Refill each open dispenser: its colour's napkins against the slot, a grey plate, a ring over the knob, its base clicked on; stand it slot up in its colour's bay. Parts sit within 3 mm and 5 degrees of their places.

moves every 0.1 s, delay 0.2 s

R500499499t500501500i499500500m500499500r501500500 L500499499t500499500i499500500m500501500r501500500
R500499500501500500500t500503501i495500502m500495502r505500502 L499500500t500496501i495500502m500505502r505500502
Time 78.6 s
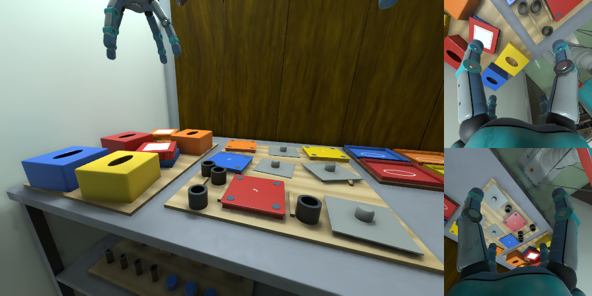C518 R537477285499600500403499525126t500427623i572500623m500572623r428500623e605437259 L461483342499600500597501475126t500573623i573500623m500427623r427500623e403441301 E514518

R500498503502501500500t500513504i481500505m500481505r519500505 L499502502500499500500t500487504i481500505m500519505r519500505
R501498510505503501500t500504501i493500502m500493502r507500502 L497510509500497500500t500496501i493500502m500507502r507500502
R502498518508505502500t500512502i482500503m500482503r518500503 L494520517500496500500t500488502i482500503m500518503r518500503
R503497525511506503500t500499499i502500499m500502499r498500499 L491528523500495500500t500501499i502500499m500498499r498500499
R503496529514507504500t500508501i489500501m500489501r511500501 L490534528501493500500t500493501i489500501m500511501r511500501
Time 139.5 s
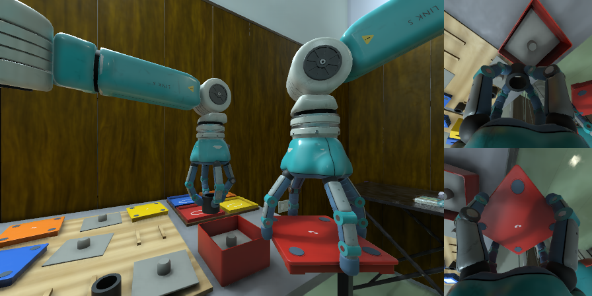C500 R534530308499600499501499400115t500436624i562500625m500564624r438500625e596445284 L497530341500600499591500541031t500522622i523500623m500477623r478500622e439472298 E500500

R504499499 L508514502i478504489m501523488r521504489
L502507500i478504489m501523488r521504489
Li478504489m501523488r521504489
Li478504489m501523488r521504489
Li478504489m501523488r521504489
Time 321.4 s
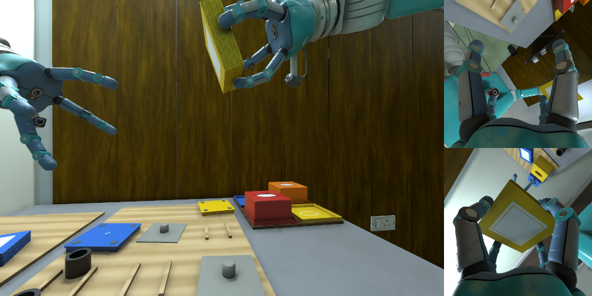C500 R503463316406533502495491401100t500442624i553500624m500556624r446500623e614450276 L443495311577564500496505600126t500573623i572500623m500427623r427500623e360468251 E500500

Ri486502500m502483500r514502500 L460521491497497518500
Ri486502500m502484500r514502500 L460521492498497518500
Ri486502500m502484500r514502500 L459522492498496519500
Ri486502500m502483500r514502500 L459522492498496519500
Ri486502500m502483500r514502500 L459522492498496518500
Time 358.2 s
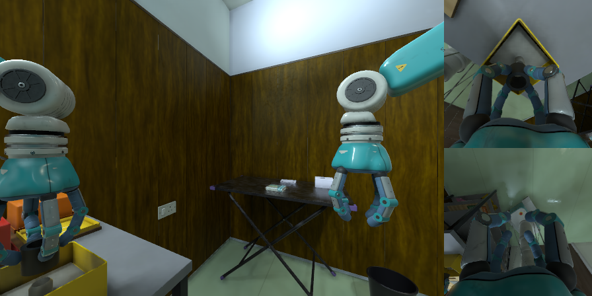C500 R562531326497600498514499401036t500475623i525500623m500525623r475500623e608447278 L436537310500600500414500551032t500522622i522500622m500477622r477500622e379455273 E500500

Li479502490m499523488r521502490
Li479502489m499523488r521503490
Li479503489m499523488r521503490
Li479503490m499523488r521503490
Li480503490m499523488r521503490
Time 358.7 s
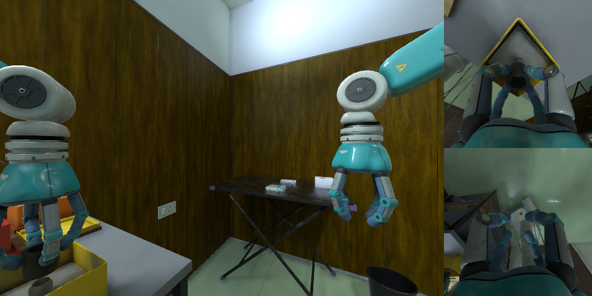C500 R562531326497600498514499401036t500475623i525500623m500525623r475500623e608447278 L436538310500600500414500551032t500522622i522500622m500477622r477500622e380456274 E500500

Li480503490m499523488r521503490
Li480503490m499523488r521503490
L500500499i480503490m499523488r521503490
L499502499i480503490m499523488r521503490
L498505500i480503490m499523488r521503490
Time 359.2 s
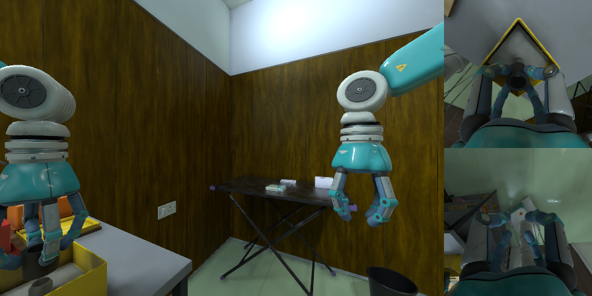C500 R562531326497600498514499401036t500475623i525500623m500525623r475500623e608447278 L436538310500600501414500551032t500522622i522500622m500477622r477500622e380456274 E500500

L497509500i480503490m499523488r521503490
L498511500501500499500i480503490m499523488r521503490e501503502
L499510500i480503490m499523488r521503490
L500509499i480503490m499523488r521503490
L500509499i480503490m499523488r521503490
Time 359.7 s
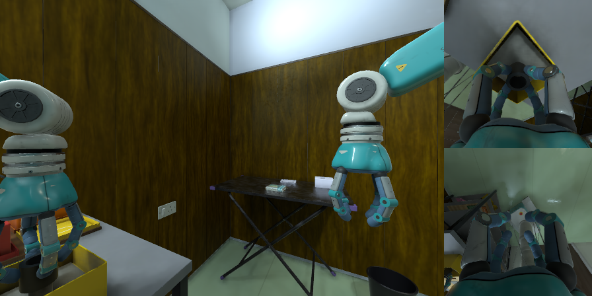C500 R562531326497600498514499401036t500475623i525500623m500525623r475500623e608447278 L435543310501600501414500551032t500522622i522500622m500477622r477500622e380458274 E500500

L500508499i480503490m499523488r521503490
L500505500i480503490m499523488r521503490
Li480503490m499523488r521503490
Li480503490m499523488r521503490
Li480503490m499523488r521503490
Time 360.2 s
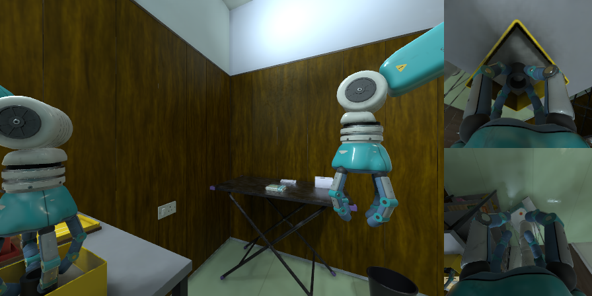C500 R562531326497600498514499401036t500475623i525500623m500525623r475500623e608447278 L435547310501600501414500551032t500522622i522500622m500477622r477500622e380460276 E500500

Li480503490m499523488r521503490
Li480503490m499523488r521503490
Li480503490m499523488r521503490
Li480503490m499523488r521503490
Li480503490m499523488r521503490
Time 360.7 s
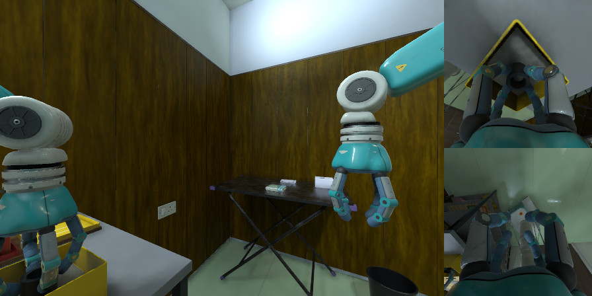C500 R562531326497600498514499401036t500475623i525500623m500525623r475500623e608447278 L435547310501600501414500551032t500522622i522500622m500477622r477500622e380460276 E500500

Li480503490m499523488r521503490
Li480503490m499523488r521503490
Li480503490m499523488r521503490
Li480503490m499523488r521503490
Li480503490m499523488r521503490
Li480503490m499523488r521503490
Li480503490m499523488r521503490
Li480503490m499523488r521503490
Li480503490m499523488r521503490
Li480503490m498523488r521503490
Li480503490m498523488r521503490
Li480503490m498523488r521503490
Li480503490m498523488r521503490
Li480503490m498523488r521503490
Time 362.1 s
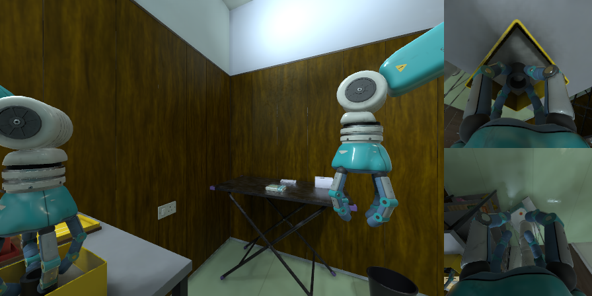C500 R562531326497600498514499401036t500475623i525500623m500525623r475500623e608447278 L435547310501600501414500551032t500522622i522500622m500477622r477500622e380460276 E500500

Li480503490m498523488r521503490
Li480503490m498523488r521503490
Lt500492497i489502496m499512495r511502496
Lt500499500i499500500m500501500r501500500
Lt500502500i501500500m500499500r499500500
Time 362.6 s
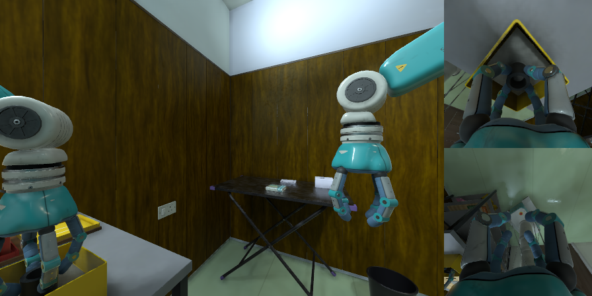C500 R562531326497600498514499401036t500475623i525500623m500525623r475500623e608447278 L435547310501600501414500551032t500522622i522500622m500477622r477500622e380460276 E500500

Lt500503500i502500500m500498500r498500500
Lt500504500i503500500m500497500r497500500
Lt500506500i506500500m500494500r494500500
L500496499t500506500i506500500r494500500
L500492499
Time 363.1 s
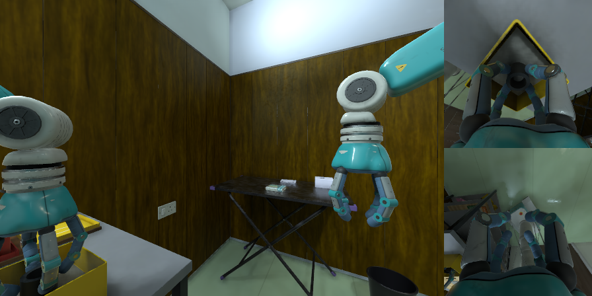C500 R562531326497600498514499401036t500475623i525500623m500525623r475500623e608447278 L435547310501600501414500551039t500526623i525500622m500474623r474500623e380460276 E500500

L499482499t500507500i508500500m500493500r493500500
L499470499t500514500i515500500m500486500r486500500
L492465499500499500500t500521500i522500500m500478500r478500500
L481467498t500526500i527500500m500473500r473500500
L467476498499499500500t500527500i529500500m500471500r471500500
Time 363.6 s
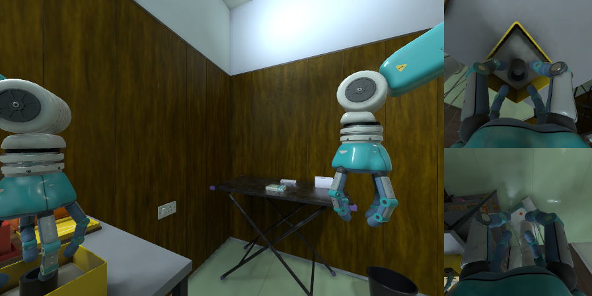C500 R562531326497600498514498401036t500475623i525500623m500525623r475500623e608447278 L435540310501600501414500551058t500536623i535500623m500465623r465500623e379457273 E500500

L455489499499499500500t500520501i523500500m500477500r477500500
L449498500500498500500t500511500r486500499
L446501500t500505499e481504470
L446502500500499500500e484503472
L446501500500498500500
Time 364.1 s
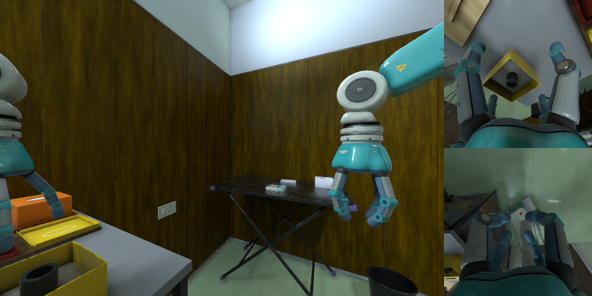C500 R562531326497600498514498401036t500475623i525500623m500525623r475500623e608447278 L416531310501600500413501549126t500570624i572500623m500428623r428500623e368456259 E500500

L446502499500498501500t500501500
L446502499500498501500
L447501500
L446501500500499500500
L445501499500498500500
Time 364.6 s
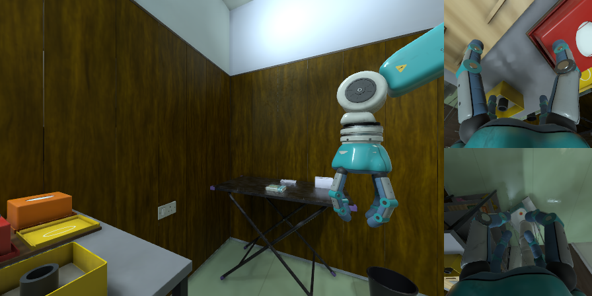C500 R562531326497600498514499401036t500475623i525500623m500525623r475500623e608447278 L386533310501600500411501546126t500573623i573500623m500427623r427500623e361459245 E500500

L446501499500498501500
L447501500500498501500
L447502500
L447504500500499501500e502503508
L448506500500498501500
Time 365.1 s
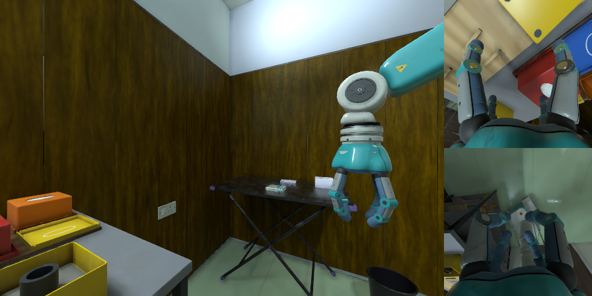C500 R562531326497600498514499401036t500475623i525500623m500525623r475500623e608447278 L356534310501600500410501543126t500573623i573500623m500427623r427500623e358461240 E500500

L454511500
L465521499
L478527500
L491527500501499500500
L498522499
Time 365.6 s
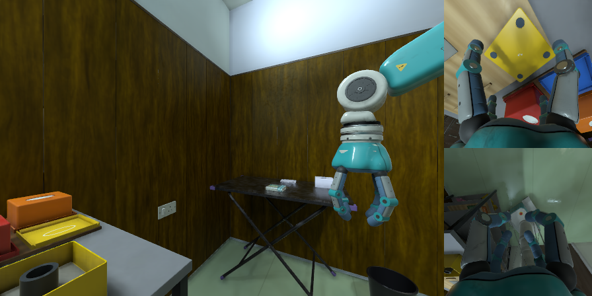C500 R562530326497600498514499401036t500475623i525500623m500525623r475500623e608447278 L330540310500600499409501541126t500573623i573500623m500427623r427500623e359466247 E500500

R500499499 L499513499
L500505500
hold
hold
hold
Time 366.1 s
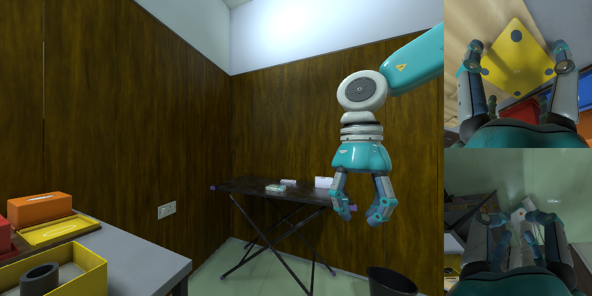C500 R562530326497600498514499401036t500475623i525500623m500525623r475500623e608447278 L327550310500600500408500540126t500573623i573500623m500427623r427500623e360470251 E500500

L500500498
L500502497499500501500
L499505497
L500507498
L500509499
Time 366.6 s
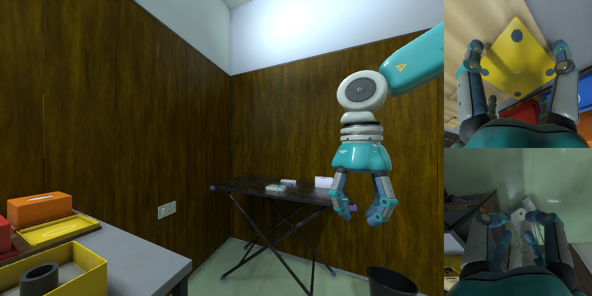C500 R562530326497600498514499401036t500475623i525500623m500525623r475500623e608447278 L327551310500600499408500540126t500573623i573500623m500427623r427500623e360470251 E500500

L500509499
L500506499
L500502499
hold
L500499500
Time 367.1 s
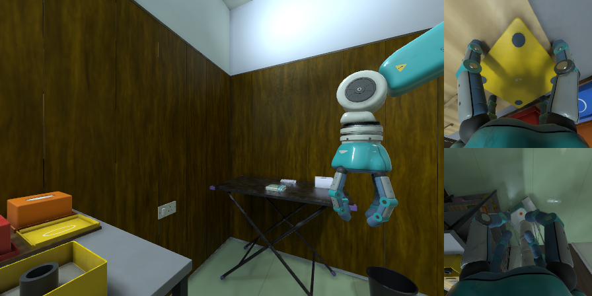C500 R561530326497600498514499401036t500475623i525500623m500525623r475500623e608447278 L327556309499600499408500540126t500573623i573500623m500427623r427500623e360472252 E500500

Lt500496500i496500500m500504500r504500500
Lt500488500i488500500m500512500r512500500
Lt500488500r512500500
Lt500492500i495500500m500505500r505500500
Lt500501501i495500502m500503502r505500502
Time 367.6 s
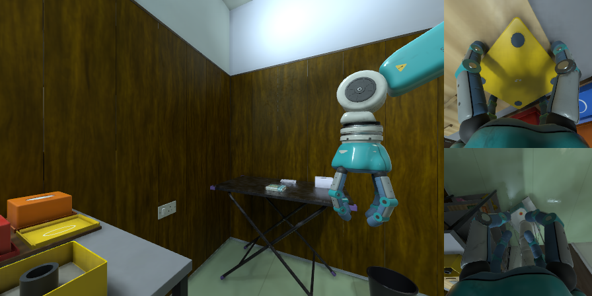C500 R562530326497600498514499401036t500475623i525500623m500525623r475500623e608447278 L327556309500600499409500540123t500568623i568500624m500432624r432500624e360473252 E500500

Lt500495503i485500504m500513504r515500504
Lt500489503i477500504m500522504r523500504
Li478500504m500519503
hold
hold
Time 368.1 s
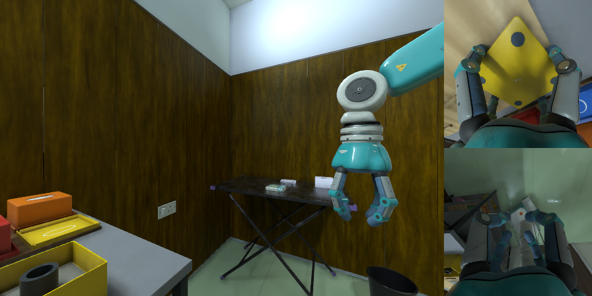C500 R562530326497600498514499401036t500475623i525500623m500525623r475500623e608447278 L327556309499600499409500540112t500563625i564500624m500438625r436500624e360473252 E500500

L500495499
L500489499
L501476499
L502465499500501500500
L508461498500504500500
